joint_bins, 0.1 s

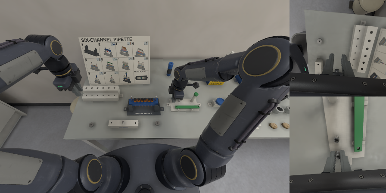R joints -8 25 -9 112 -23 46 -68, 415 -224 806, 0 0 -100, -100 9 0, 11. L joints 11 6 17 99 -22 78 -84, 396 266 977, 0 0 -100, 100 -9 0, 17. Torso joints 404. Base. Head -6 55. Camera 44 -7 1406, 56 -6 -82, -10 -100 0

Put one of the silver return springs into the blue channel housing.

126 123 129 126 129 136 128 19 128 128 128 128 128 128 128 40 128 128 128 128 128 128
